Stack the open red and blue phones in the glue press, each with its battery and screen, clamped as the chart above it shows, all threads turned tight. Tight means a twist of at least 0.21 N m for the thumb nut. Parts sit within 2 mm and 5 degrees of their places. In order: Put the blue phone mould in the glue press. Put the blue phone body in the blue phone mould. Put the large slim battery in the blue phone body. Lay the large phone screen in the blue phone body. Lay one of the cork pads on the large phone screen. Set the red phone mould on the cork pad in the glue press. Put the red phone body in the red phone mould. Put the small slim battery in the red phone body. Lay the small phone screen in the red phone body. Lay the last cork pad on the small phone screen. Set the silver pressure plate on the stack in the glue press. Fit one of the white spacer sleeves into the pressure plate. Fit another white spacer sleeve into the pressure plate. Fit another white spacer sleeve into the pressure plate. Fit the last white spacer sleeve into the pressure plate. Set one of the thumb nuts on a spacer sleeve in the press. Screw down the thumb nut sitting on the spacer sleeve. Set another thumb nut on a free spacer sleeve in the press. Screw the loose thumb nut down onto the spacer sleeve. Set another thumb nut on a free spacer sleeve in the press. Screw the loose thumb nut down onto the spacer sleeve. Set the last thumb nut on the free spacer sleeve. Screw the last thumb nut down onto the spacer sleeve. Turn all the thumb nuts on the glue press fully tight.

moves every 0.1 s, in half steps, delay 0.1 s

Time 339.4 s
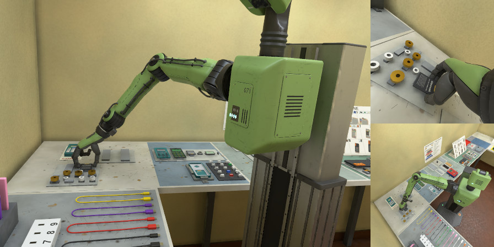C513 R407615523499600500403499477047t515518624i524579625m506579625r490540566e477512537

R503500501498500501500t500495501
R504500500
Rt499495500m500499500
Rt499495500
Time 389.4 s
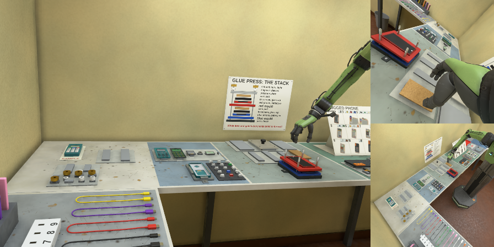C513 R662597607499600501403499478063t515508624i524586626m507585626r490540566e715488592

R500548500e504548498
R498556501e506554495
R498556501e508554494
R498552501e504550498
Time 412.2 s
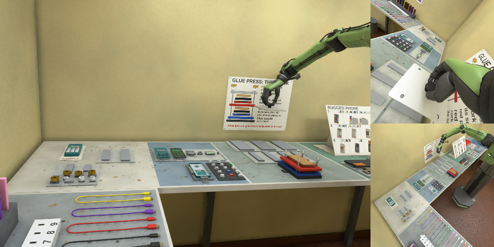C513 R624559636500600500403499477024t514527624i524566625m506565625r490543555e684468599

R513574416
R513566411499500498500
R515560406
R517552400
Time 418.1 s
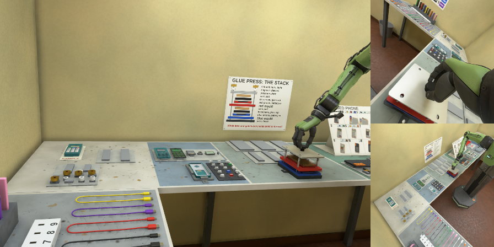C513 R641588556499600500403499476024t515527624i524566625m506566625r490543555e711493594

R499504498e500506500
R499506498e500510500
R499506498e500510500
R499506498e496508502
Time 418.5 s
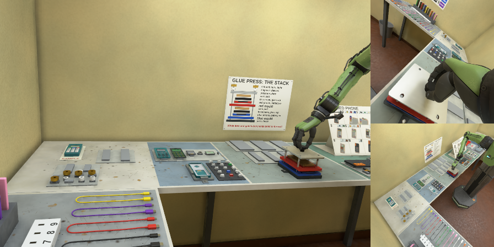C513 R641590556498600500403499476024t515527624i524566625m506566625r490543555e711494594

R499506498e498510501
R499504498e500508500
R500502500e500506500
Re498502501
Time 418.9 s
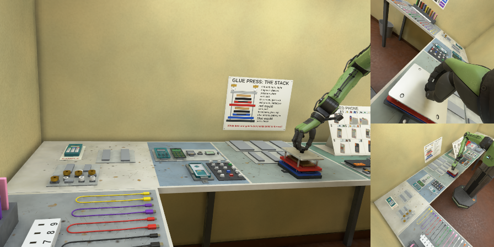C513 R641591556498600500403499476024t515527624i524566625m506566625r490543555e711495594

hold
hold
R499500498
R499510498e496512502
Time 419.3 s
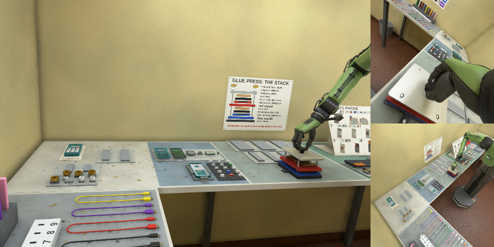C513 R641591556498600500403499476024t515527624i524566625m506566625r490543555e711495594

R499524498e496526502
R499534498e496536502
R499528498e496530502
Re500518500
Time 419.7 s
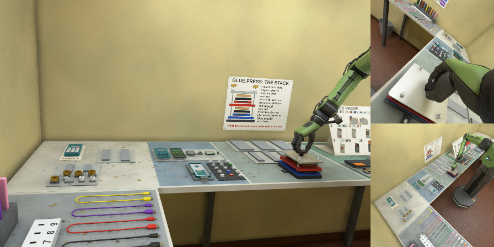C513 R641597556499600500403499476024t515527624i524566625m506566625r490543555e711501594

hold
hold
hold
hold
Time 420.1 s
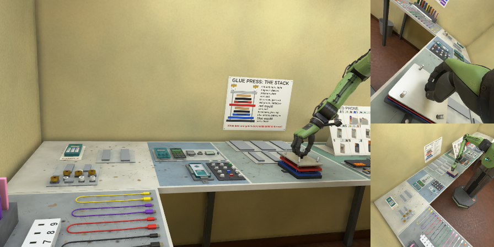C513 R641597556499600500403499476024t515527624i524566625m506566625r490543555e711502594

R500502500t500506498i500497499m500498499
Rt501500500i500499500m500499500
Rt500498500i500502500m500502500
Rt500497500i500503500m500503500
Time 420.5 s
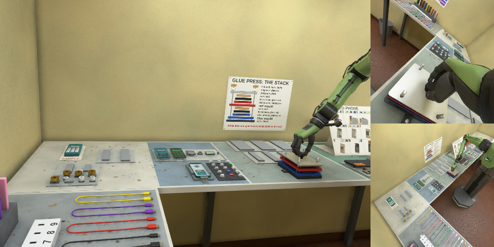C513 R641598556498600500403498476025t515526624i524567626m506566626r490543555e712502594

R499500498t500497500i500504500m500504500
Rt500495500i500505500m500506500r500499503
Rt500497500r500499505
Rr500499506
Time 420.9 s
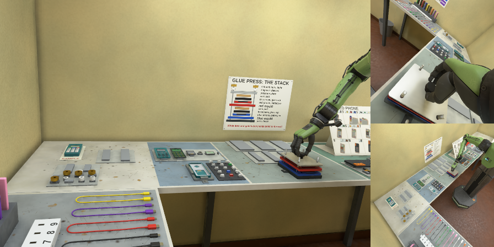C513 R641598556498600500403499476035t515522624i524571626m506571626r490542557e711502594

Rr500499505
Rr500499505
Rr500499504
Rr500499503
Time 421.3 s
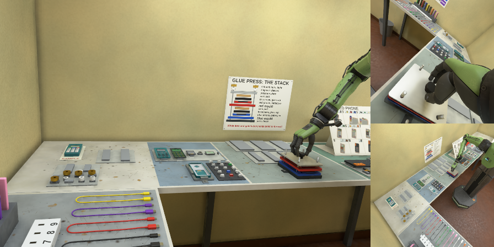C513 R641598556498600500403499476037t515521624i524573626m506573625r490541564e711502594

hold
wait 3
R500494500
R500482500e500482500
R500466500e500466500
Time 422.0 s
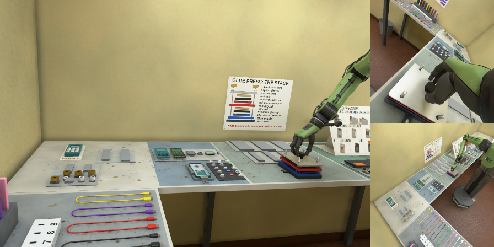C513 R641597556499600500403499476037t515521624i524573626m506573625r490540566e711500594

R500452500e495454502
R500448500e495450502
R502454499e502456499
R503468501e507470497
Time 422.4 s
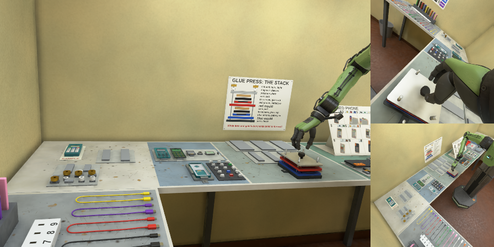C513 R641587555499600501403499476037t515521624i524573626m506573625r490540566e711490594

R503484501
hold
hold
hold
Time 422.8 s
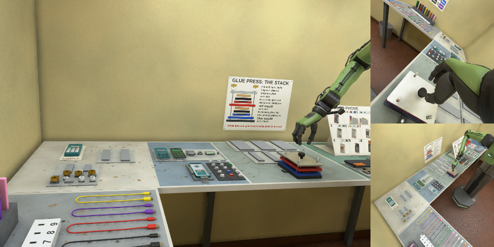C513 R642584556498600500403499476037t515521624i524573626m506573625r490540566e712488594

R497500499
hold
Rt500496501i499505501m500496498
Rt500486502i497516502m499483487
Rt500475501i494525500m499471467
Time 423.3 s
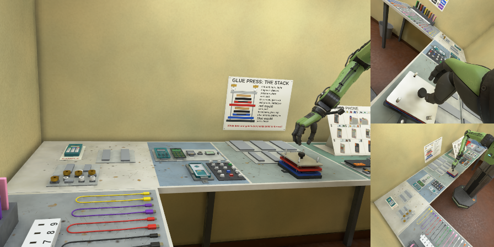C513 R641584556498600500403498476040t515519625i524576626m506571624r490540566e712488594

Rt500472498i493525497m500476458
Rt501480497i494517496m501488464
Rm501497484
Rt500496499m501499494
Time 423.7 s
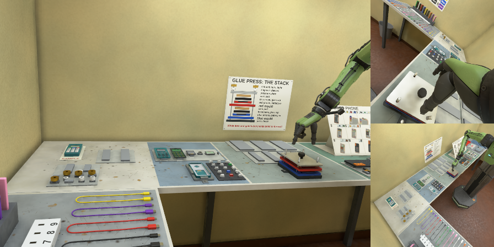C513 R641584556498600500403498476069t515490624i516603624m506543579r490540566e712488594

Rm500501497
Ri500501500m500501497
hold
hold
hold
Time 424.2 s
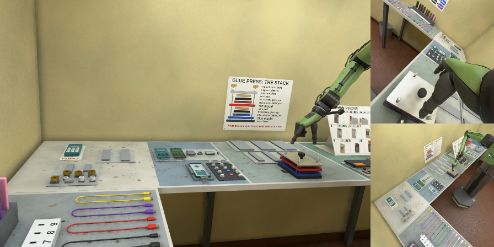C513 R641584556498600500403498476072t515488623i515606624m506544575r490540566e712488594

B503500501
B508500502
B516500504
B525500506
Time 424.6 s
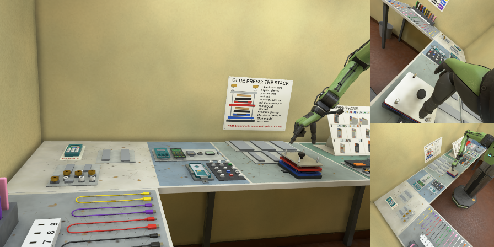C513 R638584556498600500403498475072t515488623i515606624m506544575r490540566e708488594

B533500509
B540500511
B546501513
B552501514
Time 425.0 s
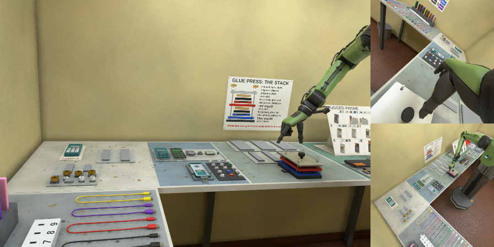C513 R619584554498600500404498472072t515488623i515606624m506544575r490540566e688488595

B557501514
B562501514
B566501516
B569501517
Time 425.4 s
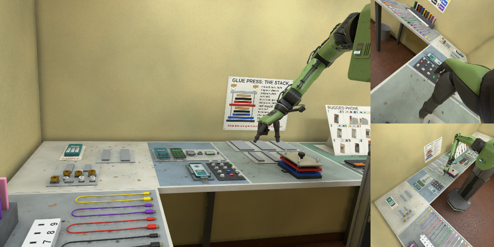C513 R589584551498600500405498468072t515488623i515606624m506544575r490540566e656488594

B571501518
B573501518
B573501518
B572501519
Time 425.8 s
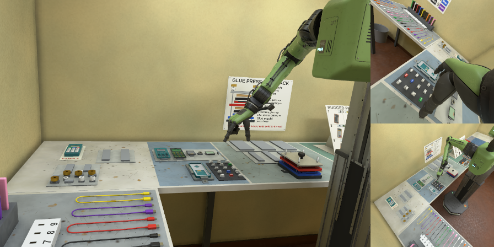C513 R554584545498600500407498463072t515488623i515606624m506544575r490540566e619488592

B571501519
B569501517
B566501516
B561501516
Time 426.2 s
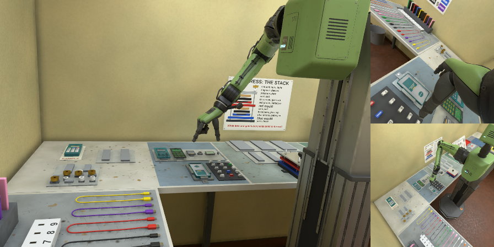C513 R521584538498600500409499458072t515488623i515606624m506544575r490540566e583488588

B556501514
B551501512
B545501511
B538501509
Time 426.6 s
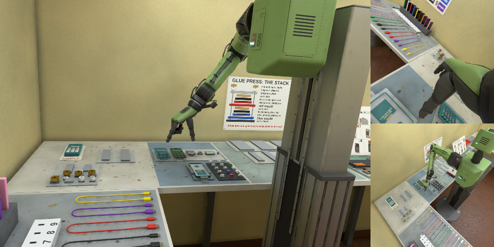C513 R496584531498600500411499455072t515488623i515606624m506544575r490540566e556488584

B531501507
B524500504
B516500503
hold
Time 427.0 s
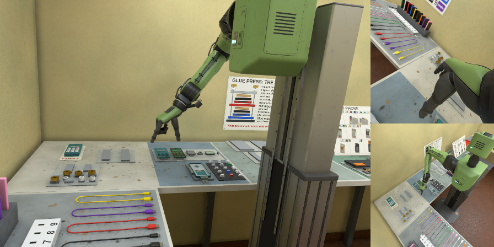C513 R484584528499600500412499453072t515488623i515606624m506544575r490540566e544488582

hold
hold
hold
hold
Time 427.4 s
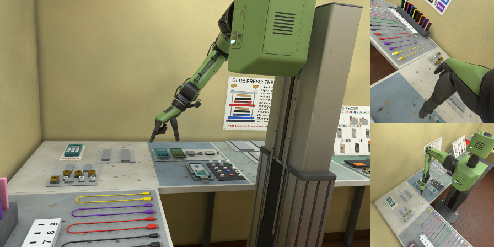C513 R485584528498600500412498453072t515488623i515606624m506544575r490540566e544488582

hold
hold
R502500499
hold
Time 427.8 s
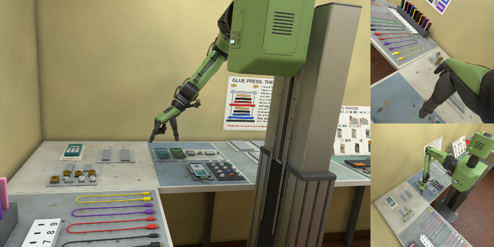C513 R485584528498600500412498453072t515488623i515606624m506544575r490540566e543488582

hold
hold
hold
hold
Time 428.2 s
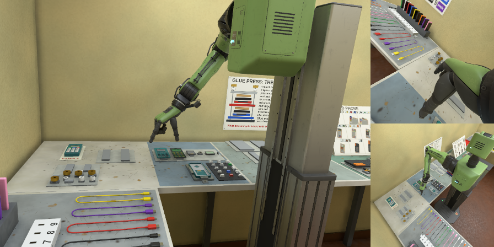C513 R485584528498600500412498453072t515488623i515606624m506544575r490540566e543488582

hold
hold
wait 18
R475504518505506506500t500506502i500488502
R451506537508514514500t500511502i500482502
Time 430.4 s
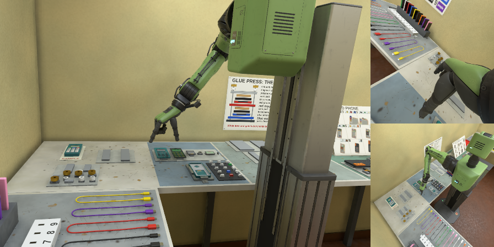C513 R483584529497600501411497454070t515489623i515603624m506544575r490540566e544490581

R433508552512520517500t500511501
R426510559513522518500t500511500i500488500
R420512562513526518500t500509500i500489500
R418514563512528517500t500510500i500489500
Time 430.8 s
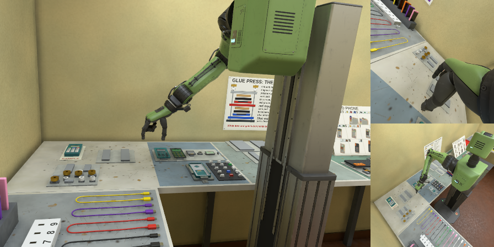C513 R467586542485598511406489469046t515503625i515584626m506544575r490540566e548500577

R418516563512530517500t500511500i500488500
R419520558511532515500t500509500i500488500
R417524546508536512500t500509500i500489500
R414528532501536508500t500509500i500494500
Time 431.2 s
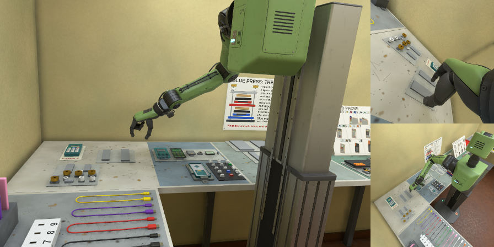C513 R451590554479595522402481491027t515514625i516569626m506543574r490540566e548517568

R410528509498536505500t500510500i500496500
R406526485494534501500t500511500
R409522457489528496500t500503499i500495499m500500499
R416518439488520492500t500503500i499499500m500500499
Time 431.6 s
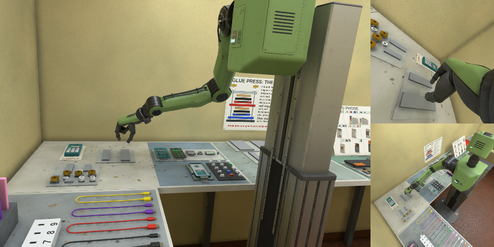C513 R432596552484596522403481515014t515526625i516565626m506543574r490540566e534536549

R425514426488514492500t500503500m500501500
R433512418486508493500m500500501
R442512414486502493500
R446512413488498492500
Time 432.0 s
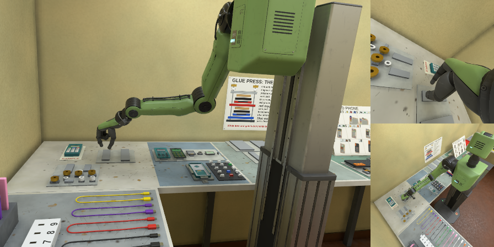C513 R418600535491599513403489523011t515528625i515565626m506544574r490540566e518543531

R449512411488496492500
R452510412489496494500
R460508421489494494500
R468506433491494495500
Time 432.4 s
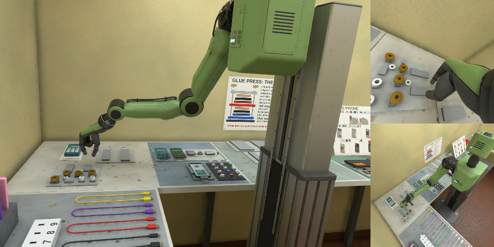C513 R408602516497600504402496520011t515529625i515565626m506543575r490540566e506542517

R476506447494494496500
R484504459495496498500
R492502477
hold
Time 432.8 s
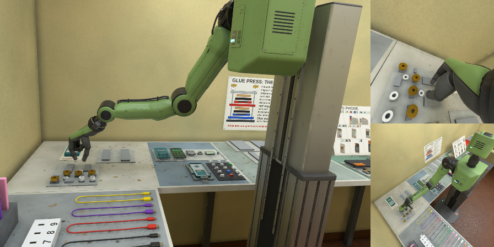C513 R404603507499600500402499517011t515529625i515565626m506543575r490540566e501541511

hold
R500500500
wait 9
R500504500e500508500
R500516500e500520500
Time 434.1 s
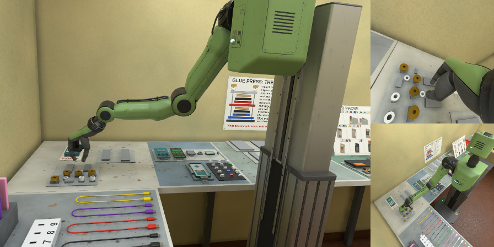C513 R404603508498600500402498517011t515529625i515565626m506543575r490540566e501542511

R500528500e500532500
R500530500e500532500
R499518498e500522500
hold
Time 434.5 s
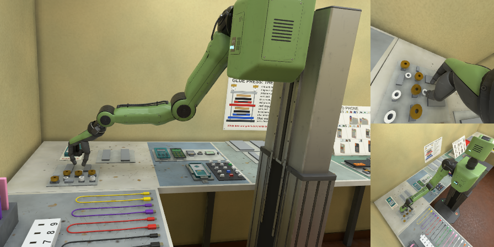C513 R404609508498600500402498518011t515529625i515565626m506543575r490540566e501548511

hold
hold
hold
hold
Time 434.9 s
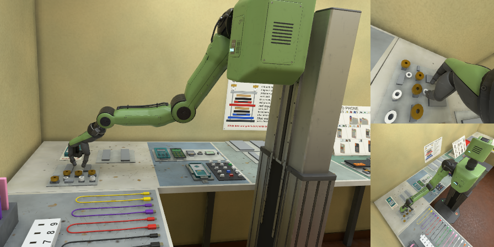C513 R404609507498600500402498518011t515529625i515565626m506543575r490540566e501548511

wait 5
R505514502500498500500
R510528502
R509534500500498500500
R504528498500498500500
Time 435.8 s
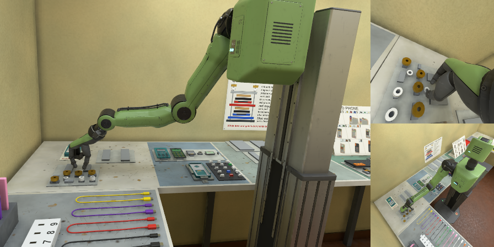C513 R405612508498600500401498517011t515529625i515565626m506543575r490540566e502548511

R500516500
hold
R500500500
Rt500505500i501494500
